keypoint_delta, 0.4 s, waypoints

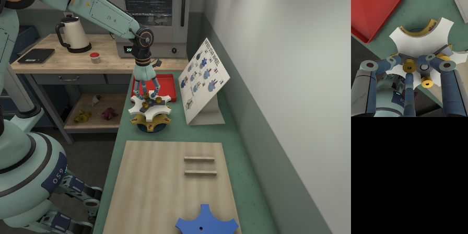R -117 485 648, 0 100 -1, 37 -1 -93, 40, tips 0 -28 146, 24 14 147, -24 14 147. Base. Camera 631, 2 70 72, 100 -3 0

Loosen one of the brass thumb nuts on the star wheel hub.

R499500501543501484458501513t500509500i492496500m508496500 B500500500
